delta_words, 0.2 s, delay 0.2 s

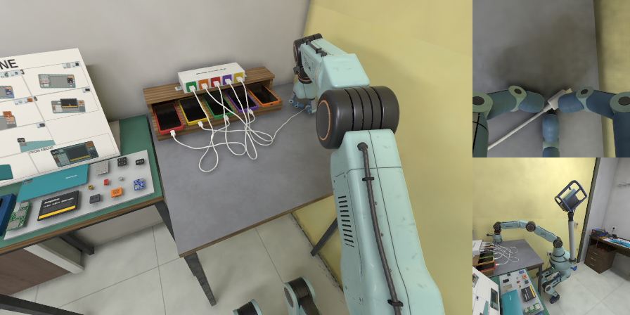R 277 460 703, 27 93 26, 93 -19 -30, 17, tips 0 -17 133, 14 8 132, -14 8 133. Base. Head -22 47. Camera 466, 0 73 68, 100 0 0

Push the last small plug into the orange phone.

R down 5 tipaway 0 close 10t500506500i496497500m505498500
